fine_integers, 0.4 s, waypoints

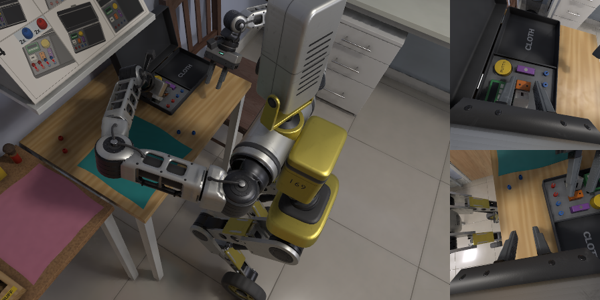R 330 -167 81, 1 53 -85, 100 -1 0, 32. L 480 -83 42, -1 -64 -76, -100 2 0, 36. Base. Camera -42 586 939, 20 -52 -83, -87 -48 9
32984,-16671,8052,-19204,-18963,-5525,3192,47973,-8337,4182,17969,-18286,6557,3578,0,0,0

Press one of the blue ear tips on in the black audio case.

32976,-16672,8056,-19206,-18957,-5503,3192,43035,-4282,7842,19310,-18367,5954,3578,-23,1,0
